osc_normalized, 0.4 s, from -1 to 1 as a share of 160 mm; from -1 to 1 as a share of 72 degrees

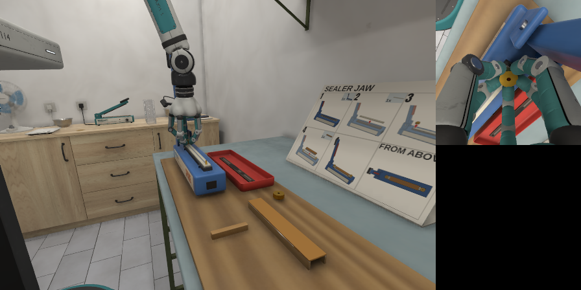R 533 105 101, -1 12 -99, 98 -19 -4, 20, tips 0 -18 146, 18 -6 146, 11 14 145, -10 14 145, -16 -5 146. Camera 473 -615 266, 22 94 -25, 97 -24 -4

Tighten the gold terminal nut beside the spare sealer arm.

[-0.002, -0.003, 0.016, 0.053, 0.008, -0.005, 0.71, 0.000, -0.050, 0.021, 0.069, -0.019, 0.031, 0.050, 0.051, 0.032, -0.040, 0.044, 0.022, -0.064, -0.013, 0.023]
